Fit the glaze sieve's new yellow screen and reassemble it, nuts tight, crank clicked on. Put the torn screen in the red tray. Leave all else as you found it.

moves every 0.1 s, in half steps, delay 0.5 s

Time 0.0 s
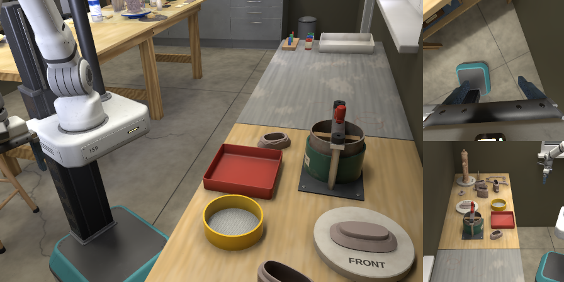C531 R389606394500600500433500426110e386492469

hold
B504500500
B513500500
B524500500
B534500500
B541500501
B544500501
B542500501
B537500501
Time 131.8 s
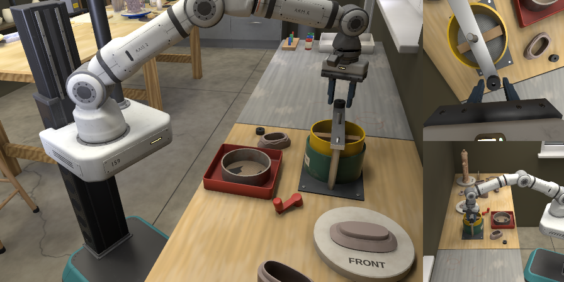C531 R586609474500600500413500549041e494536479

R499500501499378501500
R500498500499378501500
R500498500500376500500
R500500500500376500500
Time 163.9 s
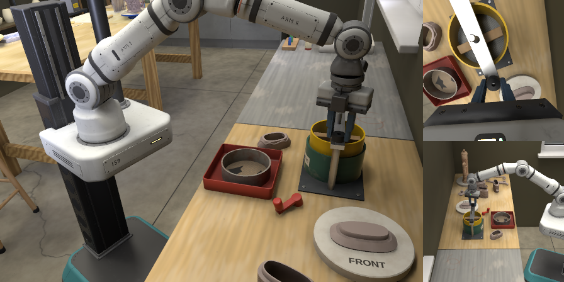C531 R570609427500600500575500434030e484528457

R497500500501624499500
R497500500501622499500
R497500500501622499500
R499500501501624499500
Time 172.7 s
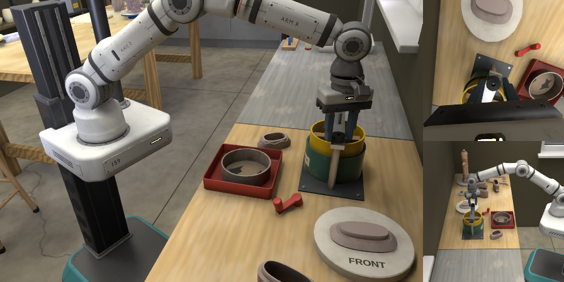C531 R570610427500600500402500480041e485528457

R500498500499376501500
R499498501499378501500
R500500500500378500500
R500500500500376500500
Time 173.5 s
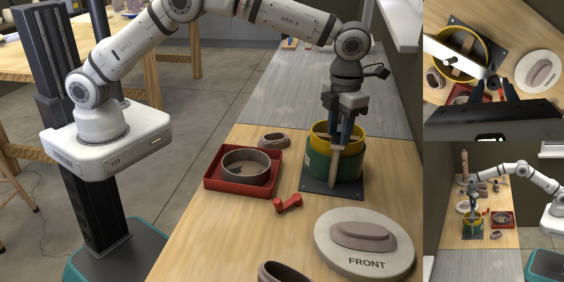C531 R570610427500600500539500408041e484528457

R500500500500376500500
R500500500500378500500
R500500500500378500500
R500500500500386500483
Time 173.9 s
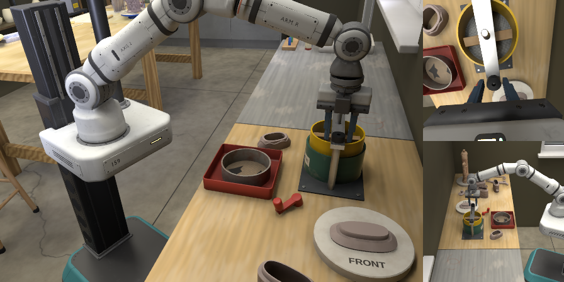C531 R570610427500600500596500472041e484528457

R499500501500426500500
R499498501499478499500
R500498500499544499500
R500498500500596500500
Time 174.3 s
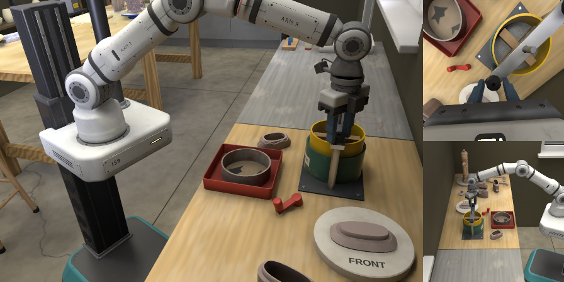C531 R570610427500600500582500557041e485528457

R500498500501620499500
R499498499501622499493
R499498499500622500500
R499498499500624500500
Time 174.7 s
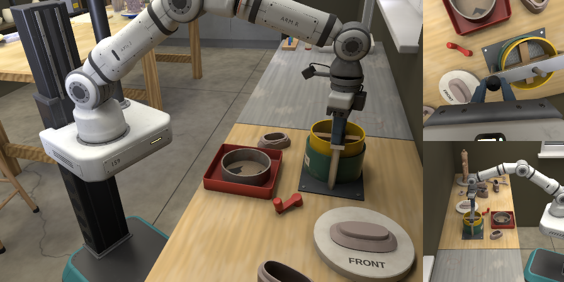C531 R570610427500600500554500584031e484528457

R499498499501624499504
R499500499501624499500
R499500499500622500500
R499500499500622500500
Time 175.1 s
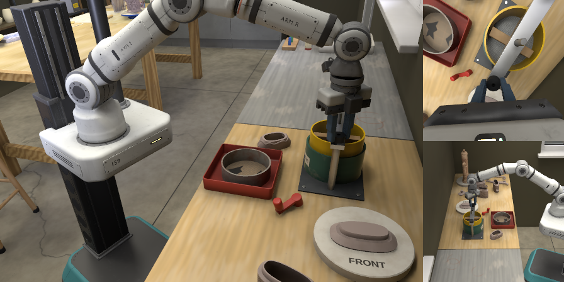C531 R570610428500600500599500516031e484528457

R497500500500624500500
R497500500500624500500
R497500500500624500500
R497500500500622500500
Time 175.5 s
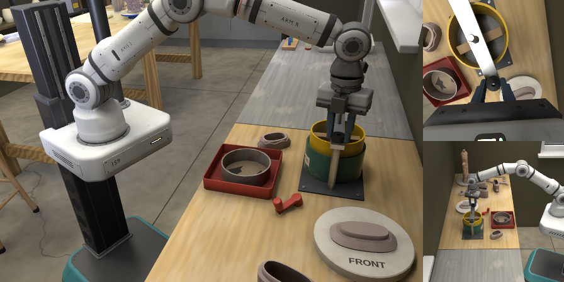C531 R570610428500600500575500433031e484528457

R497500500500622500500
R497500500501624499500
R497500500501624499500
R499500501501622499500
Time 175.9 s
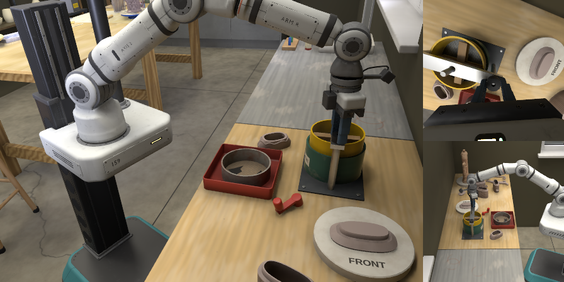C531 R570610427500600500496500400031e485528457

R499500501501622499500
R499500501501624499500
R499500501501624499500
R499500501501622499500
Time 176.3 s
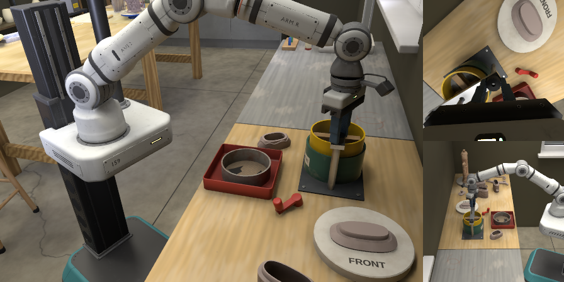C531 R570610427500600500420500440031e485528457

R499500501500622500500
R499500501500624500500
R500500500500624500500
R500500500500616500500
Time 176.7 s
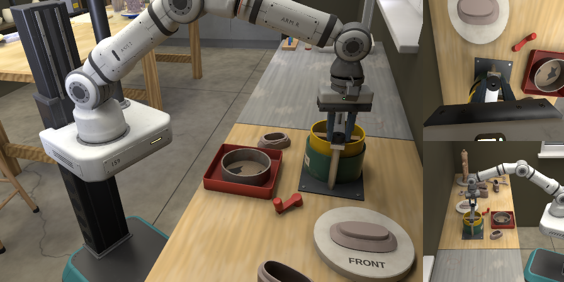C531 R570610427500600500403500524031e485528457

R500500500499574499500
hold
R500498500500504500500
hold
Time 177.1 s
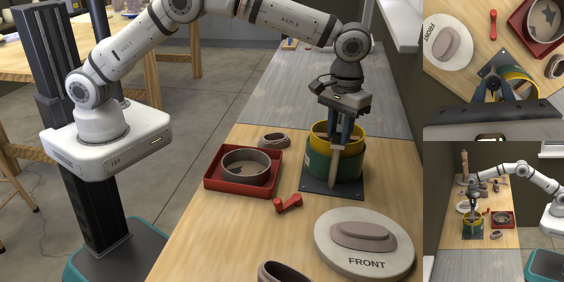C531 R570610427500600500457500590031e485528457

hold
R500498500500452500510
R500498500500402500500
R500500500500378500500
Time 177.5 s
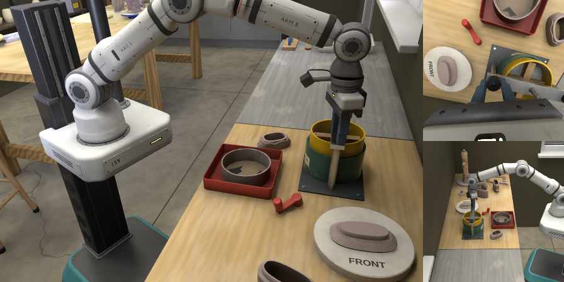C531 R570610427500600500500500600031e485528457

R500500500500378500500
R500500500499378501500
R499500501499376501500
R499500501500376500500
R500498500500378500500
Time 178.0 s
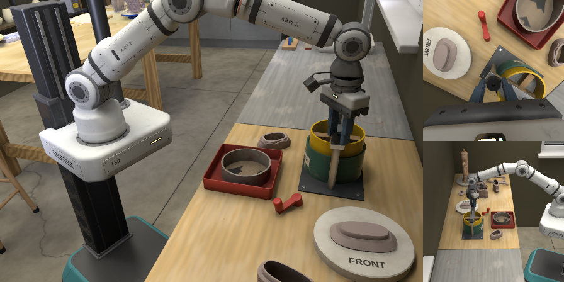C531 R570610427500600500457500590040e484528457

R499498499500378500500
R500500500499376501500
R500500500499376501500
R500500500500378500500
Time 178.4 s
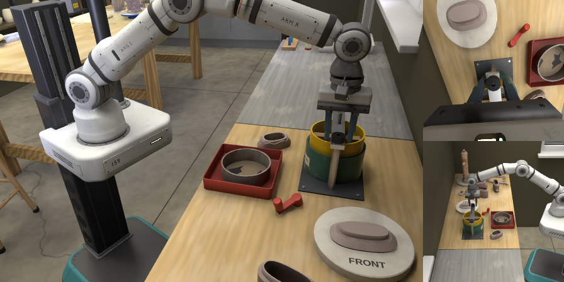C531 R570610428500600500403500523041e485528457

R499500501500378500500
R499498501500376500500
R500498500499376501500
R500500500499378501500
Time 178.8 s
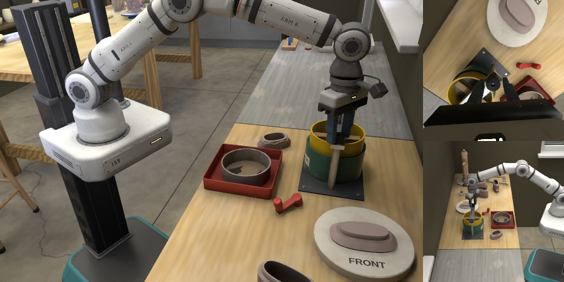C531 R570610427500600500420500440041e484528457

R500500500499378501500
R500500500500376500500
R500500500500376500500
R500500500500378500500
